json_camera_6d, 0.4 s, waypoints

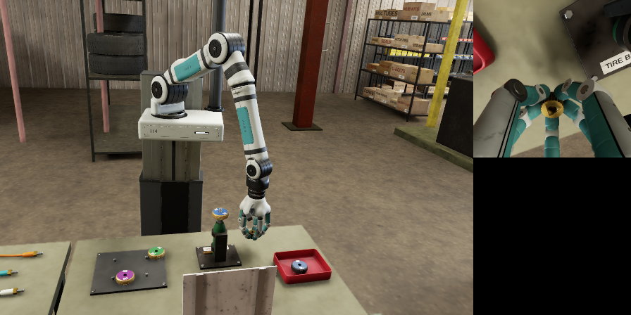R 57 269 1335, -7 94 35, -36 -35 87, 22, tips 0 -18 147, 17 -6 146, 12 15 146, -11 16 146, -18 -5 146. Base. Camera 786, 6 -93 -35
{"arm": {"position": [0.057, 0.269, 1.335], "rotation": [-0.930, 0.069, -0.362, -0.362, -0.346, 0.865], "gripper": 0.022, "thumb": [0.000, -0.018, 0.147], "index": [0.017, -0.006, 0.146], "middle": [0.012, 0.015, 0.146], "ring": [-0.011, 0.016, 0.146], "little": [-0.018, -0.005, 0.146]}, "base": [0.000, 0.000, 0.000]}

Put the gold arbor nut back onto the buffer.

{"arm": {"position": [0.054, 0.119, 1.272], "rotation": [-0.884, 0.114, -0.454, -0.464, -0.340, 0.818], "gripper": 0.007, "thumb": [0.000, -0.009, 0.142], "index": [0.005, -0.002, 0.139], "middle": [0.004, 0.005, 0.139], "ring": [-0.003, 0.004, 0.139], "little": [-0.004, -0.002, 0.138]}, "base": [0.000, 0.000, 0.000]}
